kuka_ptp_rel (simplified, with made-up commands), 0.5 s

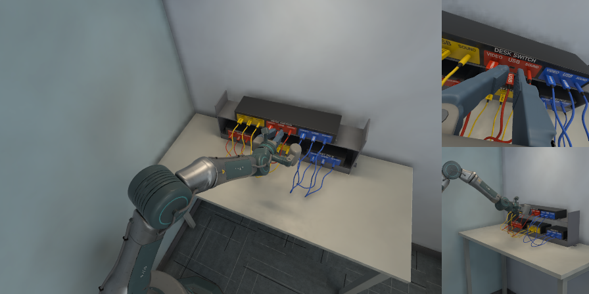R joints 23 34 98 -37 -26 -152, 786 -250 201, 94 -11 -33, -11 -99 1, 14. Torso joints 26. Base. Camera 125 -372 945, 54 34 -77, 38 -91 -13

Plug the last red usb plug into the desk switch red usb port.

PTP_REL {A1 -0.74, A2 2.07, A3 -4.01, A4 -0.79, A5 2.32, A6 1.07}
GRIP(0.0)
